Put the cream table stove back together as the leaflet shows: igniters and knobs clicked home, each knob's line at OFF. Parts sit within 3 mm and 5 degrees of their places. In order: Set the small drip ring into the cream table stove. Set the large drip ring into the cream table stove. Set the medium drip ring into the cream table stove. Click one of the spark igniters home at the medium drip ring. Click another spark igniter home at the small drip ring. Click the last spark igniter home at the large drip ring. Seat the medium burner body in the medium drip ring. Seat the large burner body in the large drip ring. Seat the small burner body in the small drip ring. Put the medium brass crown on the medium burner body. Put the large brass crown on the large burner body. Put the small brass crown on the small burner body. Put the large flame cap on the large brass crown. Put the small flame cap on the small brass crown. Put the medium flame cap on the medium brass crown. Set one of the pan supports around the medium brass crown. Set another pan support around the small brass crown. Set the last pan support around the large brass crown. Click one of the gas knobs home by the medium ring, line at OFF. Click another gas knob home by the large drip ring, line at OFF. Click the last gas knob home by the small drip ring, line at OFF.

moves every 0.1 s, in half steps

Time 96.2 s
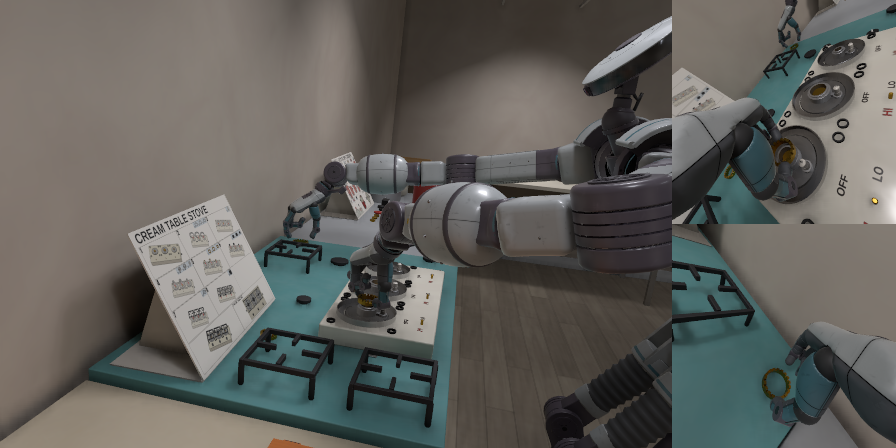C514 R480622701497600499404497472042t521515648i521601649m509554593e614552688 L529611529500600502558502419024t524473633i525411635m509445579e595529408

R501510503 L501510498
R500510500 L500510500
R500512500 L500510500
R499512497 L500510500
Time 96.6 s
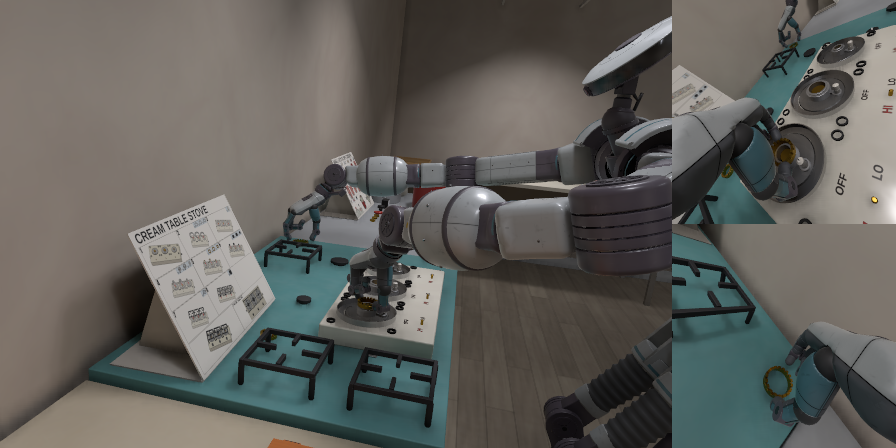C514 R480624701497600499404497472042t521515648i521601649m509554593e614554687 L529614530500600502558502419024t524473633i525411635m509445579e595529408

R500510500 L500508500
R500510500 L500504500
R500510500
R498510499
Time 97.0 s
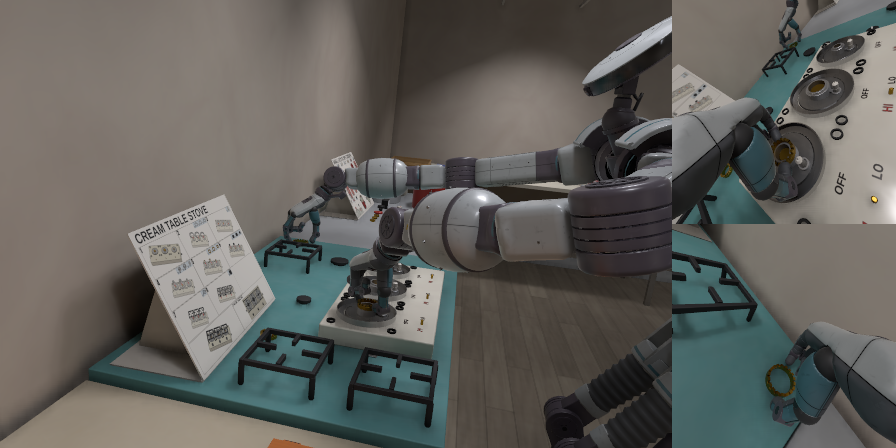C514 R480626701497600499404497472042t521515648i521601649m509554593e614555687 L529614529500600503558502419024t524473633i525411635m509445579e595530408

R498510499
hold
hold
Rt501500501
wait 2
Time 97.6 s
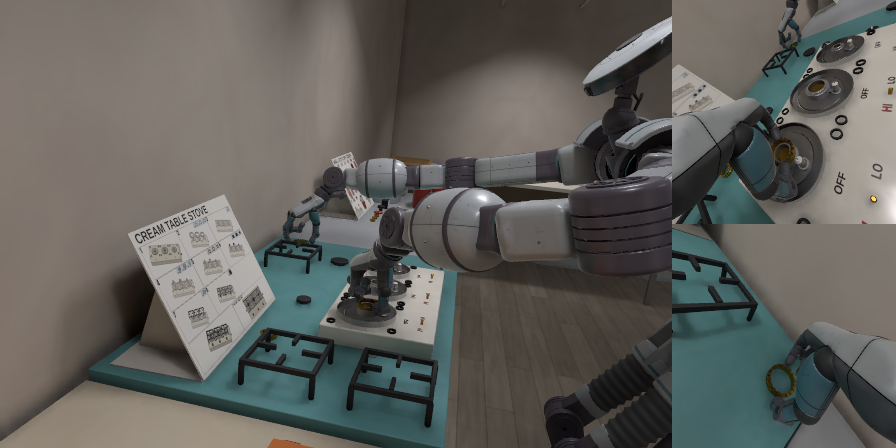C514 R480626701498600500404498472042t521516648i521601649m509554593e613555686 L529614529500600503558502419024t524473633i525411635m509445579e595530408

R499522502t502503493i501497494 Lt501495499i501505499
R499534502t503507487i502494488 L497498501t500501500i500501500
R500536500t503510486i503491487 Li500499500
Rt501504498i500500501 L497500501t500501500
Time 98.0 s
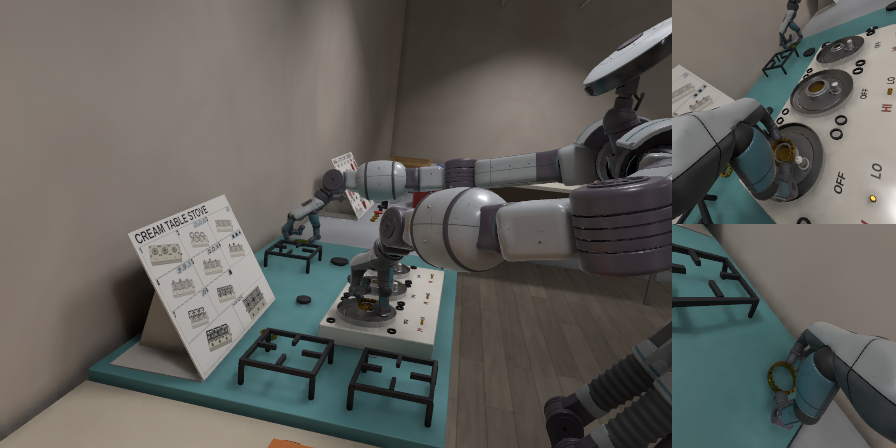C514 R480629701498600500404498472033t523522637i524596639m509554593e612556685 L529614529500600503558502419026t524474634i525410635m509445579e595530408

Rt500502504i500496503m500500498 Lt500501500i500499500
Rt499505505i500492504m500499496 Lt500501500i500499500
Rt500509501i501490499 L499496502t499505504i499495504m500500501
R501516503m500500496 L496492502t499504504i499495505m500501506
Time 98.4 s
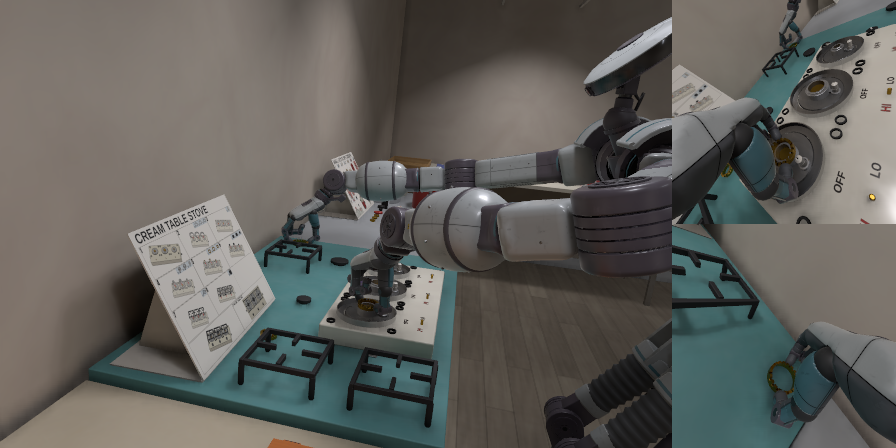C514 R480629701497600499404497472032t523522640i523595642m509554589e612556685 L530614529500600503558502419029t524476634i524407636m509445580e595530408

R502506501t501509498i502489496m500500496 L496480502m500500507
R502488497t501509498m500500496 L494472501500498500500t501497497i501503497m500500512
R509456480498496499500e523474530 L487466498500488500500t501497498i500503499
R519422458500494500500i501491497m500500496 L476468493500476500500t501495498i500505499m500500504
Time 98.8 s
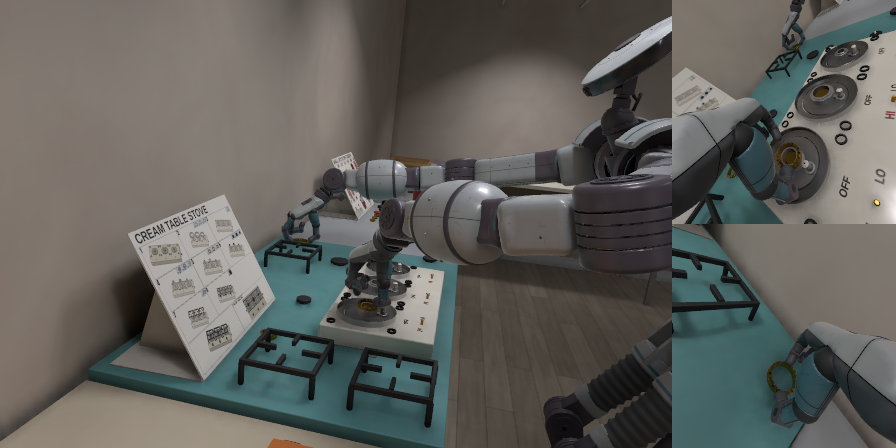C514 R480626700498600499404498472032t523521640i524593641m509554585e614555688 L528609529500600503561502421030t524476635i524406638m509446591e596529408

R536406426500492500500 L460478487500460500500t500499498i500502497m500500502
R549414400500490500500m500500496 L445490484500446500500t500499501i501502499m499500500
R554440386497486501500 L435500482497438501500t500497500i501504498m500500497e474504521
R554466382498486499500m500501497 L429502480497434501500t500501499i500499499m500500501e466502528
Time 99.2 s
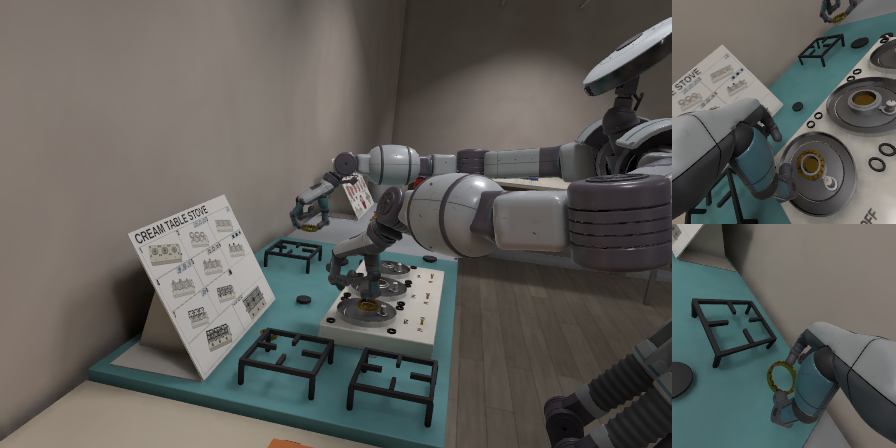C514 R489609682497600500406497465032t523522640i523594641m509554581e626548699 L518606526500600503584501445026t524474635i525409637m508445592e593529410

R555490380497486498500 L428502482497432501500t500501500i500500499m500500501e460504533
R555496378497486498500e522494517 L429500480497432501500t500502498i500498499e456506540
R558502377497484498500e517498511 L429500480496432502500e451508547
R555498378498484499500e510498507 L429500480496432502500t500500499e449506553
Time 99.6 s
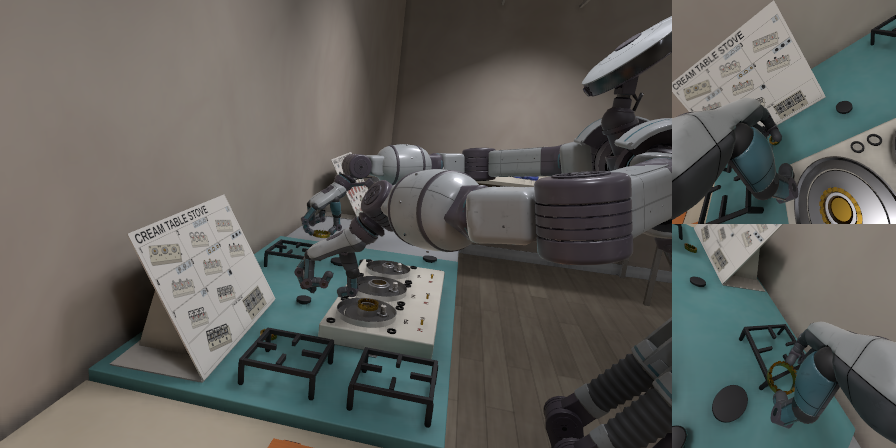C514 R500607657497600500410497456032t523522639i523594641m509555579e631546703 L503606522500600502599500490027t524475633i525409635m508445593e585530417

R556500379498486499500e505504503 L430510481496434502500e447510560
R555502378498486499500e498504499 L430520481496434502500e444514564
R555500378498486499500e493504495 L430540481496432502500e443522573
R556500379498486499500e487506491 L430558481494432501500e443532580
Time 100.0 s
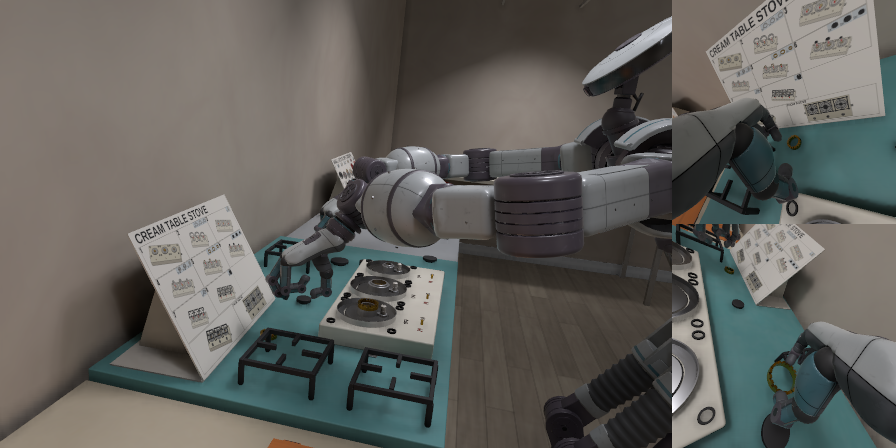C514 R511607632497600499415497448032t523522639i523594641m509555579e632547704 L489609519499600501593500536027t524475633i525409635m508445593e574532429

R556500379499486497500e485506487 L435570482494438501500e446538582
R556502379499486497500e478508483 L442570485494446501500e455538576
R555498378498486499500e473508479 L457554488496460502500e469530559
R556498379498486499500e471510475 L474536492496474502500e480520540
